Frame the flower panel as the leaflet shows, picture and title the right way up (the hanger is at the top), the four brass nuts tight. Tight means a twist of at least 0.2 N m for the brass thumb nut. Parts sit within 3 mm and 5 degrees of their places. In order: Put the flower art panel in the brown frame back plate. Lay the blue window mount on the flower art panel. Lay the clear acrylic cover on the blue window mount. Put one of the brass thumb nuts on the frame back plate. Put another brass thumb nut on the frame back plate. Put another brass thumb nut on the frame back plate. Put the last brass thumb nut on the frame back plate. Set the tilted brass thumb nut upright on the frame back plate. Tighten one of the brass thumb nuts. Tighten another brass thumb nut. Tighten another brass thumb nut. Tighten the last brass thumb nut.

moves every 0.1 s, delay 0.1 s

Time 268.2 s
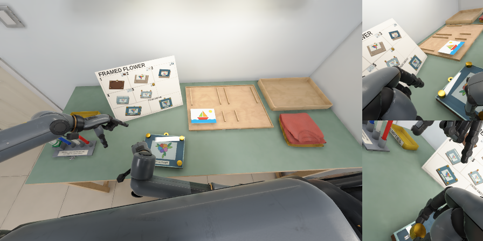C558 R453662301500600500456500590008t516530623i525564624m506545564r487542557e551622253 L429634319529594483449501414071t517513622i529395624m506456575r487459566e371551232 E491557

R499505499
R500505499
R500505500
R500506500
R500505500
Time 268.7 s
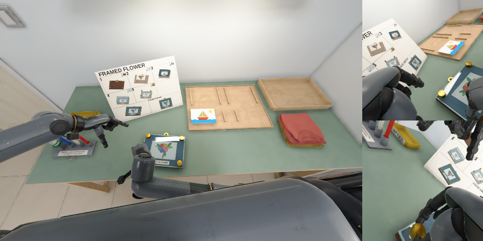C558 R453665300500600500456500590008t516530623i525564624m506545564r486543556e551622253 L429634319530594483449501414071t517513622i529395624m506456575r487459566e371551232 E491557

R500504500
R500503500
R500503500
R500503500
R500503500
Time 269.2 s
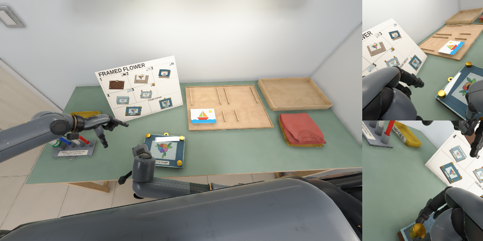C558 R453667300500600500455500590008t516530623i525564624m506545564r486543556e551622253 L429634319529594483449501414071t517513622i529395624m506456575r487459566e371551232 E491557

R500503500
R500500500
hold
R500500500
hold
hold
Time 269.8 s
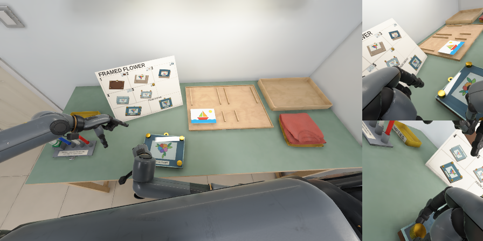C558 R453668300500600500456500590008t516529623i525563624m506545564r486543556e551622253 L429634319529594483449501414071t517513622i529395624m506456575r487459566e371551232 E491557

hold
R500499500
hold
R500498500
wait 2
Rt502509498i499492498
R500499500t501503499i500497499
Rt500499500i500501500
R500497500t500498500i500501500
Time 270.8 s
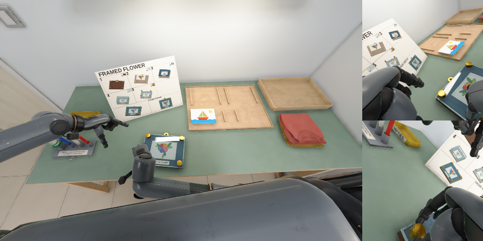C558 R453667300499600500455500590009t516529623i525564625m506545564r486543556e551622253 L429634319529594483449501414071t517513622i529395624m506456575r487459566e371551232 E491557

R500488500t500498500i500502500
R501480499t500498500i500502500
R501477499t500494500i500506500m500500502r500499502
R500478500t501491500i501508500m500499505r500499505
R500483501m500498507r500498506
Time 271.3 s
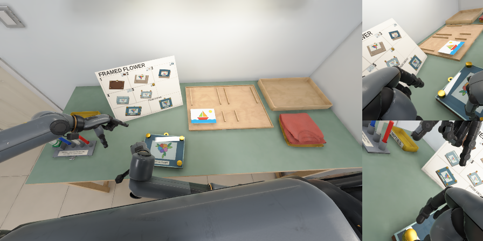C558 R453659300499600500456500590017t516524623i526569625m506545565r487542558e551622253 L429634319530594483449501414071t517513622i529395624m506456575r487459566e371551232 E491557

R500489500m500499507r500498506
R500494500m500500506r500499505
hold
Rr500500502
Rm500500501
Rr500500501
Rt500497501i500505501m500500504
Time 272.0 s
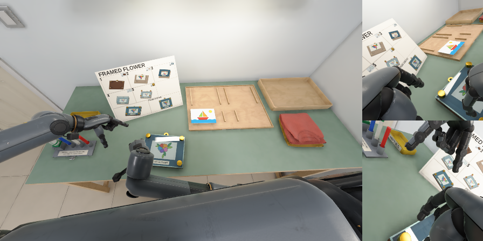C558 R453655300500600500456500590025t517518623i526574625m506543574r487540566e550622253 L429634319530594483449501414071t517513622i529395624m506456575r487459566e371551232 E491557

Rt500488502i501515502m500502521
Rt500478500i502525500m500523541
Rt500476499i502524498m500556544
Rt500481497i501514498m500554528
Ri501508498m500536509
